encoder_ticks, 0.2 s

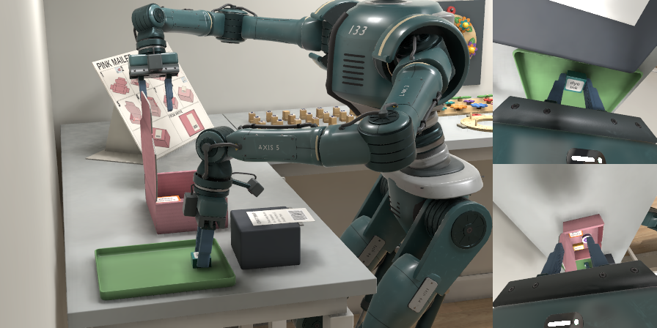R joints 93 48 -84 89 108 -84 -49, 508 -192 1000, 0 37 -93, -100 1 1, 44. L joints 65 54 -76 96 69 -78 37, 505 289 821, 17 -1 -99, 8 100 1, 34. Torso joints 361. Base. Camera 754 1653 1384, -23 -93 -27, -97 24 -2
3102,2599,1097,3058,3282,1090,1496,44,2786,2665,1186,3138,2830,1166,2469,34,361,0,0,2048

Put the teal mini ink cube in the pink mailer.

3102,2599,1097,3058,3282,1090,1496,44,2786,2665,1185,3138,2830,1166,2468,32,361,0,0,2048
